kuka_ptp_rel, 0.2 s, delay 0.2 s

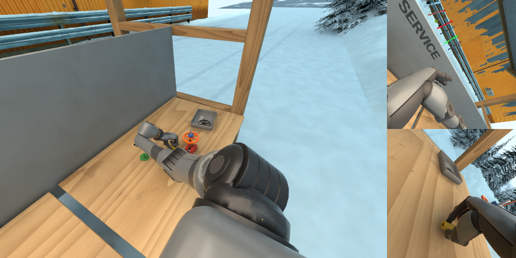R joints 36 22 14 33 -26 -95 99, 493 -565 27, -24 4 -97, -46 -88 8, 3, tips 16 32 123, 25 59 125, 6 44 66, -13 41 59. L joints 10 61 35 121 98 -59 98, 533 319 628, 31 -95 9, -92 -27 30, 96, tips 17 13 122, 29 -106 123, 6 -107 125, -18 -107 121. Torso joints 782. Base. Head -62 41. Camera 91 -75 706, 36 -67 -65, -88 -47 0

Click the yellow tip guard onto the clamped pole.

R: PTP_REL {A1 -5.65, A2 -5.31, A3 -0.44, A4 11.53, A5 -2.82, A6 -5.31, A7 -0.26}
R: GRIP(0.0)
R: SET_thumb({thumb_x -0.6, thumb_y 1.7, thumb_z -0.8})
R: SET_index({index_x -1.0, index_y -1.0, index_z -0.3})
L: PTP_REL {A1 0.11, A2 0.07, A3 -0.23, A4 -0.07, A5 -0.08, A6 0.10, A7 0.03}
